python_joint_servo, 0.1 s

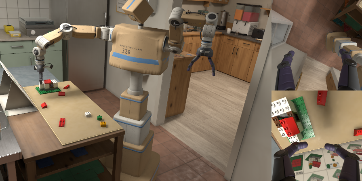R joints 99 50 -131 48 -67 27 54, 414 -575 103, 0 0 -100, 79 62 0, 43, tips 0 -32 133, 0 28 130. L joints 137 -2 93 94 85 46 -93, 300 500 383, 0 0 -100, 0 -100 0, 126, tips 0 75 146, 0 -74 147. Torso joints 595. Base. Camera 1806 629 831, -87 -30 -38, -36 93 9
right.servo_j([1.730, 0.871, -2.288, 0.846, -1.164, 0.463, 0.941])
right.gripper.move(0.043)
right.move_thumb(0.000, -0.032, 0.133)
right.move_index(0.000, 0.028, 0.130)
left.servo_j([2.391, -0.030, 1.623, 1.641, 1.477, 0.808, -1.629])
left.gripper.move(0.126)
left.move_thumb(0.000, 0.075, 0.146)
left.move_index(0.000, -0.074, 0.147)
torso.move(0.595)
base.move(0.000, 0.000, 0.000)

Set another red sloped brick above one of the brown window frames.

right.servo_j([1.732, 0.871, -2.286, 0.850, -1.165, 0.460, 0.943])
right.gripper.move(0.048)
right.move_thumb(0.000, -0.032, 0.130)
right.move_index(0.000, 0.032, 0.130)
left.servo_j([2.390, -0.028, 1.623, 1.639, 1.477, 0.807, -1.629])
base.move(0.000, 0.001, 0.020)
